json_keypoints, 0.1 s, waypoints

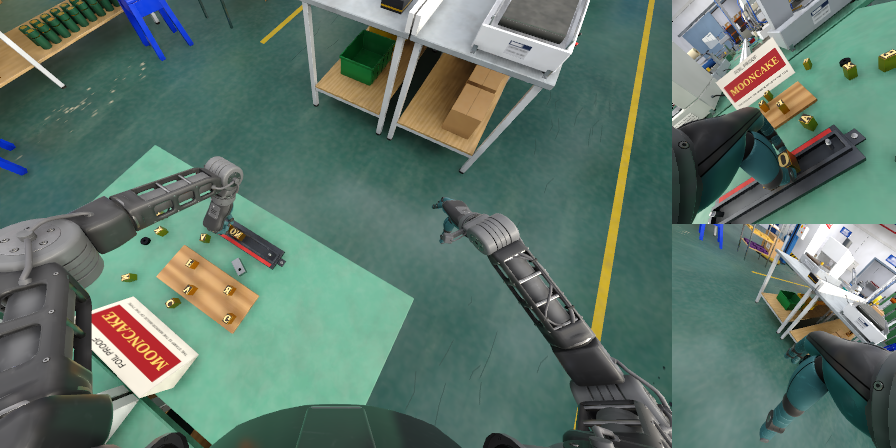R 479 -329 900, 0 0 -100, 100 0 0, 96, tips 15 -12 123, 21 106 124, 4 106 125, -13 107 122. L 480 372 855, -1 1 -100, 86 -52 -1, 12, tips 15 -26 124, 15 -62 125, 6 -45 63, -10 -42 56. Camera 216 0 1565, 36 0 -93, 0 -100 0
{"right": {"points": [479.2, -329.3, 1019.9, 421.2, -329.4, 900.0, 537.2, -329.4, 899.9], "thumb": [14.9, -12.0, 123.1], "index": [21.1, 105.6, 124.2], "middle": [3.9, 106.3, 125.3], "ring": [-12.5, 106.7, 121.6]}, "left": {"points": [480.6, 371.0, 975.0, 493.3, 363.7, 854.9, 466.1, 380.1, 855.2], "thumb": [15.2, -26.5, 124.2], "index": [15.5, -61.9, 125.4], "middle": [6.2, -44.5, 63.2], "ring": [-10.0, -42.2, 56.3]}}

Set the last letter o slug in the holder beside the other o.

{"right": {"points": [479.4, -329.1, 1019.9, 421.4, -328.3, 899.9, 537.3, -330.0, 899.9]}, "left": {"points": [480.0, 370.8, 970.3, 487.6, 366.5, 850.2, 470.5, 376.9, 850.5], "thumb": [17.0, -43.4, 119.5], "index": [18.2, -44.9, 119.6], "middle": [6.2, -44.5, 63.1], "ring": [-9.9, -41.3, 57.0]}}
